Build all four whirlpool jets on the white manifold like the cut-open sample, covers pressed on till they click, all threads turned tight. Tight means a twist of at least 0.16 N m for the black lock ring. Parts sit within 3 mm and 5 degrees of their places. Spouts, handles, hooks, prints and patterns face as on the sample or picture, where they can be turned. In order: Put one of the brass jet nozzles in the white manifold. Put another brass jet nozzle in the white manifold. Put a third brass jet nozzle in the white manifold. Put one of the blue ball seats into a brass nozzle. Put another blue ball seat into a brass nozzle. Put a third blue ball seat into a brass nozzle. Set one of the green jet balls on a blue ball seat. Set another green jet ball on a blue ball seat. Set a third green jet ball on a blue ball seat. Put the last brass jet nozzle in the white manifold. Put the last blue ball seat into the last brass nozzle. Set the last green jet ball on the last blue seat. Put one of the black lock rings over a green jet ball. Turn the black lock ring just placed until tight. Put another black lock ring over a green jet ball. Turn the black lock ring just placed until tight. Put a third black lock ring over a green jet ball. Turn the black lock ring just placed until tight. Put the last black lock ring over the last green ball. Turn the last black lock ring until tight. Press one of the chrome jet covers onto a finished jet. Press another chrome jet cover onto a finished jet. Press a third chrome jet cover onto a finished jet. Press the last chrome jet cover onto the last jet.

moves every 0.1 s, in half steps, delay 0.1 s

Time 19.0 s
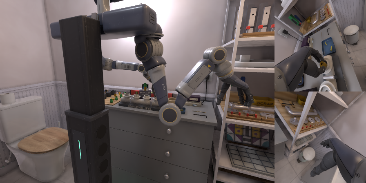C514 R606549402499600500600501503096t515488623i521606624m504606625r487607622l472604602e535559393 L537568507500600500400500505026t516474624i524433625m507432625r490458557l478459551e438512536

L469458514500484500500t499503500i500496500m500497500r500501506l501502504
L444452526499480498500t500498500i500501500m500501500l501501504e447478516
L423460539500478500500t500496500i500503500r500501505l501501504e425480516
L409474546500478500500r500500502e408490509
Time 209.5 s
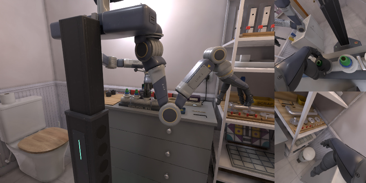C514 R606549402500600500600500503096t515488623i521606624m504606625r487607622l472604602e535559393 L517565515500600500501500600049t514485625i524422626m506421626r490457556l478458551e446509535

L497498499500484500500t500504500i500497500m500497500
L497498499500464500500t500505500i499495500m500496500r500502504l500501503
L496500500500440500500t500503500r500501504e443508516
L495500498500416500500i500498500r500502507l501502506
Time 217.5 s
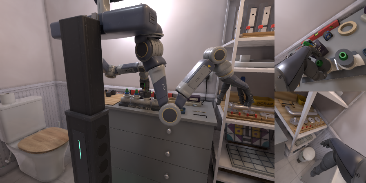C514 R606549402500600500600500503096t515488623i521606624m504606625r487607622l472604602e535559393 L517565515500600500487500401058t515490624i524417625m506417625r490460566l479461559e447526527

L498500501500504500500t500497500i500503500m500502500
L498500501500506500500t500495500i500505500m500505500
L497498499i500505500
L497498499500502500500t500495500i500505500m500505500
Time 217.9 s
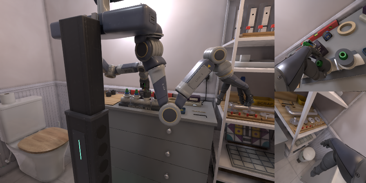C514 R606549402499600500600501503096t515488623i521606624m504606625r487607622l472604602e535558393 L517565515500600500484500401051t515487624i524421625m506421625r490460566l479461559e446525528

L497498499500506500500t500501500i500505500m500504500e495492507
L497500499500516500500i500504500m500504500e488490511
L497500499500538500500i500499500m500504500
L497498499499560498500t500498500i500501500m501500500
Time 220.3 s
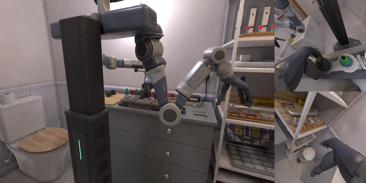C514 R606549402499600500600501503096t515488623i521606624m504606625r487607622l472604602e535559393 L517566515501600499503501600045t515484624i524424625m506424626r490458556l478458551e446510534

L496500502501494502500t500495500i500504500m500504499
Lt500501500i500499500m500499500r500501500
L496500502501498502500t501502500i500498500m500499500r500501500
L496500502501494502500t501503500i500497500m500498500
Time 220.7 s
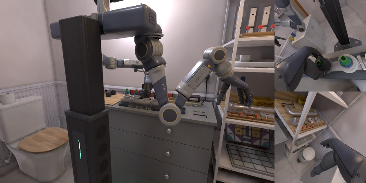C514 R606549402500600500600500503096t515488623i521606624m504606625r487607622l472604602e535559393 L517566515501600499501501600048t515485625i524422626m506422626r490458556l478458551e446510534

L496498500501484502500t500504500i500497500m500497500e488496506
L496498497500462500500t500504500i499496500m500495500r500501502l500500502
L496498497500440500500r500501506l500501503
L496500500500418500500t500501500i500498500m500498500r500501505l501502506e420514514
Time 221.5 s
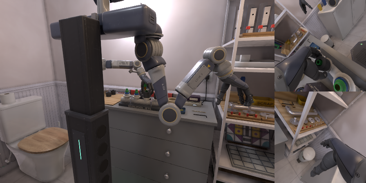C514 R606549402500600500600500503096t515488623i521606624m504606625r487607622l472604602e535559393 L517566515500600500416500554058t515490625i524417626m506416626r490460563l479461557e420511539

L499498498500424500500r500500502e470488502
L498498496499426498500r500500502l500500501
L496500497497426499500r500500502l500500501
L497500499500426500500
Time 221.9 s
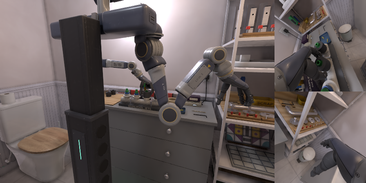C514 R606549402499600500600501503096t515488623i521606624m504606625r487607622l472604602e535558393 L517566515500600500400500500058t515490625i524417626m506416626r490460565l479461559e416509539

L500500500500424500500
L500498500500412500500e548538489
L498498501500400500500
L500498500502394499500e596536476
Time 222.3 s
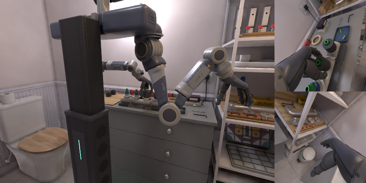C514 R606549402500600500600500503096t515488623i521606624m504606625r487607622l472604602e535559393 L517566515500600499421500439058t515490625i524417626m506416626r490460566l479461560e426518536

L500500500501392502500
L498500501501406502500e595524465
L496500500501426502500
L496500500501454502500
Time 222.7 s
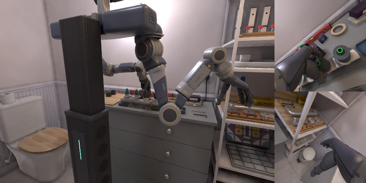C514 R607549402499600500600501503096t515488623i521606624m504606625r487607622l472604602e535559393 L517566515501600500479500402058t515490625i524417626m506416626r490460566l479461560e445523530

hold
hold
L497498499500500500500
Lt500498500i500501500m500502500
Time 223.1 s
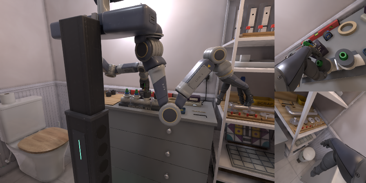C514 R606549402500600500600500503096t515488623i521606624m504606625r487607622l472604602e535559393 L517566515500600500486500401058t515490625i524417626m506416626r490460566l479461560e447524528

L499498498500502500500t500495500i500505500m500505500
L497500499500506500500m500505500
Lt500496500i500505500m500506500
Lt500501500i500505500m500506500
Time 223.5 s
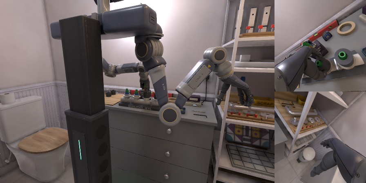C514 R606549402499600500600501503096t515488623i521606624m504606625r487607622l472604602e535559393 L517566515500600500484500401050t516486625i524422626m506422626r490460566l479461560e446524529

L497498499500504500500i500506500m500506500
L497498499500510500500t499499500i500501500m500501500
L496498497500530500500t500492499i499502499m500502498r500500499l500500499e474488515
L496498497500554500500t500486498i499504499m500504498r500500497l501500497
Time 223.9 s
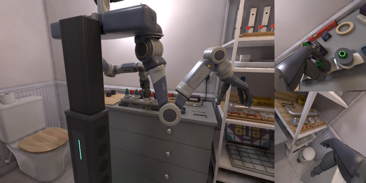C514 R606549402499600500600501503096t515488623i521606624m504606625r487607622l472604602e535559393 L517566515500600500478500403048t515487625i524424626m506424626r490460566l479461560e445524529

L497498499500578500500t501485498i499507499m500507498e426478531
L497498499499596498500t500486498r500500497l501499497e407470534
L497498499499604498500t500486498i500509499m500508498r500500497l501499497
L496500497500608500500e416448525
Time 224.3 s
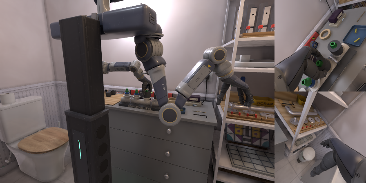C514 R606549402500600500600500503096t515488623i521606624m504606625r487607622l472604602e535559393 L517566515499600500418499443045t516485624i524424625m506425625r490460562l479460555e425517537

L496500497500596500500r500500497l500500498e439434522
L495498498499580498500
L496498500497570499500r500499497l500500498
L496500500498568501500
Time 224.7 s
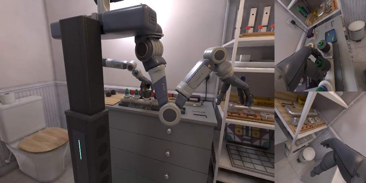C514 R607549402499600500600501503096t515488623i521606624m504606625r487607622l472604602e535559393 L517566515500600500400500504045t516484624i524424626m506424625r490460559l479460553e417506540

L496500500500568500500
L496498502500570500500r500499498l500499499
L496498502498576501500e533544490
L496500500498588501500
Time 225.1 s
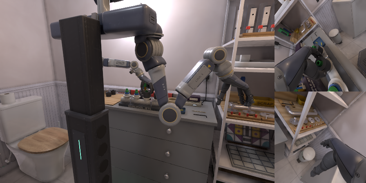C514 R606549402499600500600501503096t515488623i521606624m504606625r487607622l472604602e535559393 L517566515500600501417500556045t516484624i525423626m506424625r490459557l479459552e421510539

L496500500498598501500r499498499l500499499
L496500500498604501500
L496500500500600500500
L496498500501582502500e586478483
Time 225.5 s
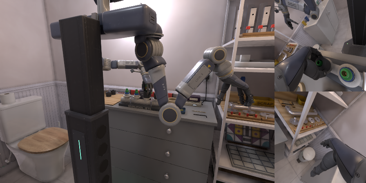C514 R607549402499600500600500503096t515488623i521606624m504606625r487607622l472604602e535559393 L517566515501600500477500597045t516484624i525423626m506424625r490457556l478458551e439512536

L496498500501556502500
L496498502499528503500
hold
hold
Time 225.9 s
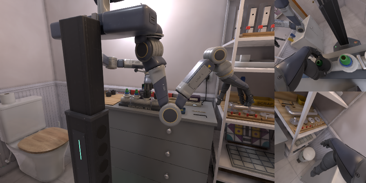C514 R606549402500600500600500503096t515488623i521606624m504606625r487607622l472604602e535559393 L517566515500600499504501600045t516484624i525423626m506424625r490457556l478458551e447509534

L495498503501496502500t499489499i498508499m500508499
L496498502501494502500t500495500i499503500m500503500
Lt501501500i500499500m500500499
L496500500500498500500t501502500i501499500m500499500
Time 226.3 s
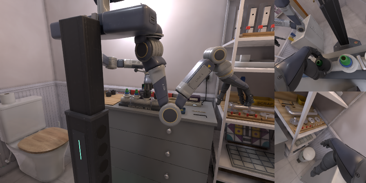C514 R606549402500600500600500503096t515488623i521606624m504606625r487607622l472604602e535559393 L517566515500600500501500600046t515484624i524422626m506423626r490457556l478458551e446509534

L496500500500492500500t501503500i500498500m500498500
L496498500501484502500t500504500i500497500m500497500
L497500499501464502500t500504500i499495500m500495500r500502504l500501503e464504509
L496500497500440500500t499503500m500495499r500501504
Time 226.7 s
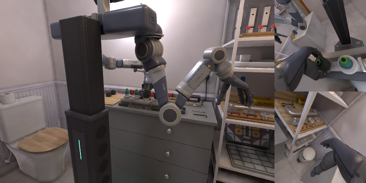C514 R607549402499600500600501503096t515488623i521606624m504606625r487607622l472604602e535559393 L517566515500600500486500599055t516488624i524418626m506419626r490458557l478459551e442510536

L495498498500416500500i499498500m500498500r500502507l501502506e415518514
L496496500499402498500l501501503e410510512
L496498497499404498500m500501500r500500503l500500503
L498498496499410498500i500501500r500500502l500500502
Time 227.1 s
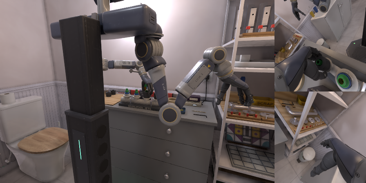C514 R606549402499600500600500503096t515488623i521606624m504606625r487607622l472604602e535559393 L517566516500600500433500574059t515490624i523416626m506416626r490460563l478461556e428512538

L499498498500416500500r500500502
L499498498500424500500l501500502
L499498498499428498500r500500502
L499500498499426498500l501500501
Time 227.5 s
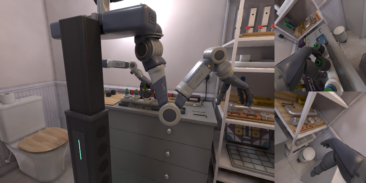C514 R606549402499600500600501503096t515488623i521606624m504606625r487607622l472604602e535559393 L517566515500600500401500515058t515490624i523417626m506417625r490459565l479460559e416509539

L497500499500424500500
L497498499500424500500
L500498500500414500500
L500498500500400500500
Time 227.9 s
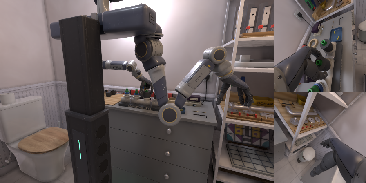C514 R606549402500600500600500503096t515488623i521606624m504606625r487607622l472604602e535559393 L517566515500600500407500464058t515490624i523417626m506417625r490459566l479461559e418513538

L500498500500392500500e596538476
L498500501500392500500
L498500501501406502500e595522465
L497500499501426502500
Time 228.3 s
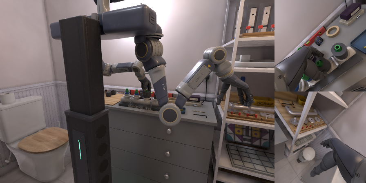C514 R607549402499600500600501503096t515488623i521606624m504606625r487607622l472604602e535559393 L517566515501600499467500406058t515490624i523417626m506417625r490459566l479461559e441523531

L495500498501456502500
L495500498501484502500
hold
hold
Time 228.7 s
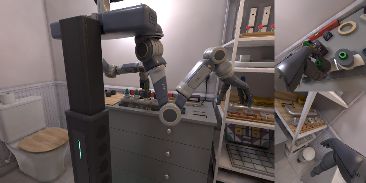C514 R606549402500600500600500503096t515488623i521606624m504606625r487607622l472604602e535559393 L517566515500600500486500401058t515490624i523417626m506417625r490459566l479461559e446525528

L497500499500502500500t500498500m500502500
L497500499500504500500t500495500i500504500m500505500
L497500499500504500500m500505500
L497500499500504500500t500495500i500504500m500505500
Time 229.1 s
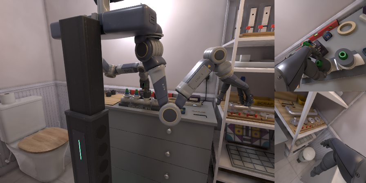C514 R606549402499600500600501503096t515488623i521606624m504606625r487607622l472604602e535559393 L517566515500600500485500401053t515487624i523419626m506420625r490459566l479461559e446525528

L497498499500506500500t500501500i500506500m500505500
L497498499500514500500m500505500
L497500499500536500500i500506500m500500499
L497500499500560500500t500495499i500503499m500502499e445482528
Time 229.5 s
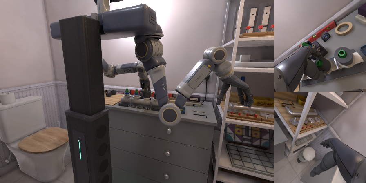C514 R606549402499600500600501503096t515488623i521606624m504606625r487607622l472604602e535559393 L517566515500600500475500403049t516488625i524424626m506424626r490459566l479461559e445525529

L496498497500576500500t500487499i500506499m500505499r500500497l500500498
L496498497499582498500t500481497i499509498m500509498e418474528
L496498497499586498500t500481497i499511498r500500497l501500497
L497498499500586500500t500481497i499512498m500510498r500500497
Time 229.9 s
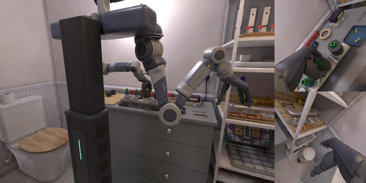C514 R606549402500600500600500503096t515488623i521606624m504606625r487607622l472604602e535559393 L517566515500600500420500439045t516485624i524424626m506425625r490459563l479461557e426519536

L497498499500586500500l501499498e441456516
L496498497498586501500r500500497l500500498
L495498498497580499500m499510497l500500498e474442515
L496498500499572498500t501482497m499511497r500499497l500500498
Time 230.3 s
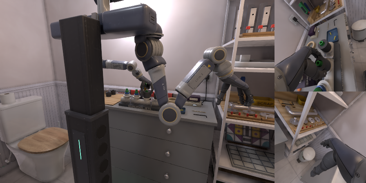C514 R607549402499600500600501503096t515488623i521606624m504606625r487607622l472604602e535559393 L517566515499600500400499499045t516484624i524424626m506425625r490460560l479460554e417508539

L496498500499564498500
L495498498500556500500t498482497i499513497r500499497l500499498
L495498498500540500500
L495498498498520501500t494482497r500499498l500499498
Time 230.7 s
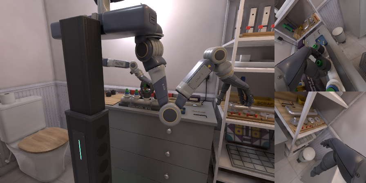C514 R607549402499600500600501503096t515488623i521606624m504606625r487607622l472604602e535559393 L518566515501600501408500538044t520484624i523424626m505426625r490459557l478459552e418508540

hold
hold
L495498498500514500500
L495498498500526500500t493482497r499499499l500499500
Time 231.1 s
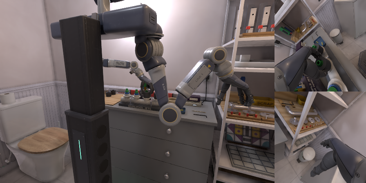C514 R607549402499600500600501503096t515488623i521606624m504606625r487607622l472604602e535559393 L518566515501600500410500544044t519484624i523424625m505426625r490458556l478459551e418509539

L495498498498536501500e521508498
L494498496498544501500t491483496m501509497
L494498496501540502500
L493498495501532502500
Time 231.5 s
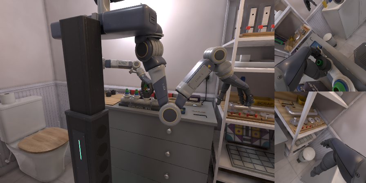C514 R607549402499600500600501503096t515488623i521606624m504606625r487607622l472604602e535559393 L518566516501600500424500565043t516483624i523423625m505427625r489457556l478458551e423510539

L490498494498520501500
hold
L489498492
Li500516498
Lt497488498i500512498m501506498
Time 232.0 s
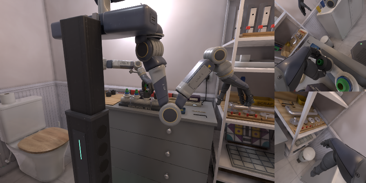C514 R607549402499600500600501503096t515488623i521606624m504606625r487607622l472604602e535559393 L518566516501600500429501570043t515483624i524423626m505427625r489457556l478458551e424511539

L489500492t499496500i500504500m501502500
Lt500501500i500499500m500499500
Lt500502500i500498500m500498500
L490502494499504503500t500503500i500497500m500497500
Lt500504500i500496500m500497500
L496498497t500510500i500490499m501487499r500502504l501502503
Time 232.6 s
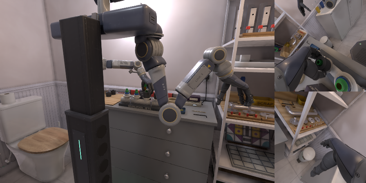C514 R606549402499600500600500503096t515488623i521606624m504606625r487607622l472604602e535559393 L517566515501600500430501572049t514485624i524420626m504423625r489457556l478458551e424511539

L499486498i500493499m502486499r500501504l501503504
L498470501500496500500i500496500m502491500r500502507l500501503
L489452505500484500500m501499500l500500502e482468509
L478438514500470500500t501501500r500500504l500500502e462458510
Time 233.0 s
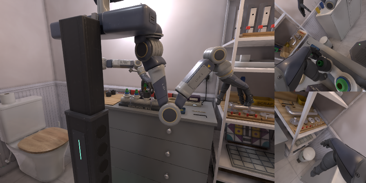C514 R606549402499600500600501503096t515488623i521606624m504606625r487607622l472604602e535559393 L517562515500600500428500570069t514495624i524411625m506409625r490459562l478460555e422508540

L457444531500466500500r500500502e437466505
L436458550500466500500r500500502l501500502e416476498
L422476562500466500500e407486489
L415490566500466500500r500500501l501500502e407496480
